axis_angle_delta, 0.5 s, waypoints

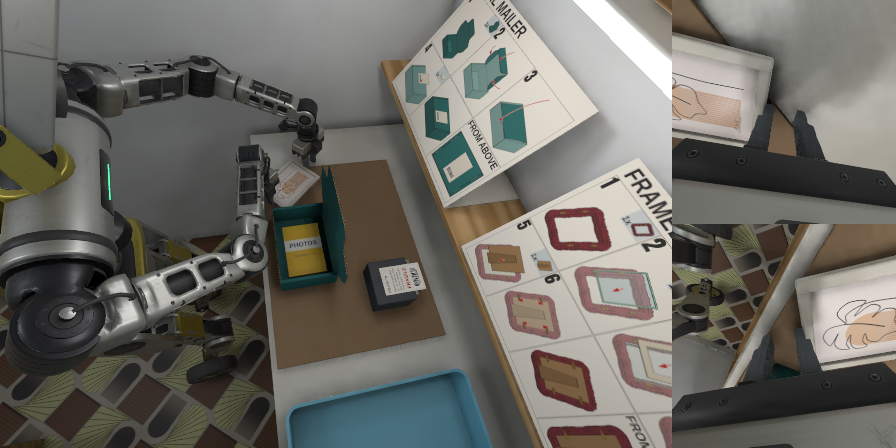R 365 134 24, 7 -10 -99, 82 57 0, 27. L 547 261 24, 5 -7 -100, 82 57 0, 26. Base. Camera 317 -391 865, 24 41 -88, 93 -34 10

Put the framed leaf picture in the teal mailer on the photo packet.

right position: 0.9 0.8 2.3; rotation: 0.52 -0.86 0.06 0.1; gripper: 2.7
left position: -1.1 -0.6 2.2; rotation: -0.35 0.08 0.93 0.2; gripper: 2.7
base: 0.0 0.0 0.0
